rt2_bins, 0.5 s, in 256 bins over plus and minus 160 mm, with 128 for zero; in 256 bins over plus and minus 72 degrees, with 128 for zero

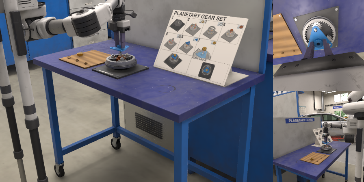R 608 -134 126, 0 0 -100, 13 -99 0, 30. Base. Camera -322 -1540 549, 55 75 -37, 80 -60 -4

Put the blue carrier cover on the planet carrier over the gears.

0 128 127 125 128 128 128 213 128 128 128
